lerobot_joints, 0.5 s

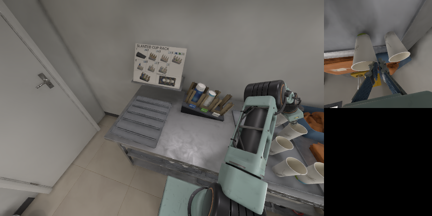R joints 11 65 -40 66 1 24 -127, 629 -521 1003, 20 -69 -69, 96 28 0, 5. Torso joints 434. Base. Head 17 47. Camera -3 158 1570, 65 20 -73, 29 -96 0
{"j1.pos": 10.8, "j2.pos": 65.2, "j3.pos": -40.4, "j4.pos": 66.0, "j5.pos": 1.4, "j6.pos": 23.5, "j7.pos": -127.4, "grip.pos": 3, "t1.pos": 433.7, "forward.pos": 0.0, "left.pos": 0.0, "turn_left.pos": 0.0, "pan.pos": 17.0, "tilt.pos": 46.9}

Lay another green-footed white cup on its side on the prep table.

{"j1.pos": 14.2, "j2.pos": 50.0, "j3.pos": -33.0, "j4.pos": 66.0, "j5.pos": 7.1, "j6.pos": 44.3, "j7.pos": -135.7, "grip.pos": 0, "t1.pos": 434.1, "forward.pos": 0.1, "left.pos": 0.1, "turn_left.pos": 0.0, "pan.pos": 17.0, "tilt.pos": 46.9}
